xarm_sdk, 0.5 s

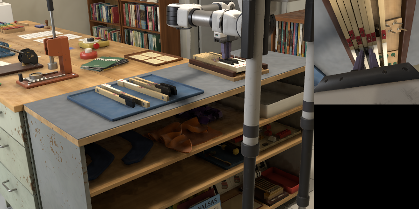R 680 -313 84, 0 -1 -100, -11 -99 1, 15. Camera -723 1135 573, 76 -56 -34, -61 -79 -5
arm.set_servo_cartesian([680.2, -313.0, 83.6, 179.6, 0.2, -6.4])
arm.set_gripper_position(116)

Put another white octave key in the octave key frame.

arm.set_servo_cartesian([696.6, -210.8, 103.1, 179.6, 0.0, -5.4])
arm.set_gripper_position(186)
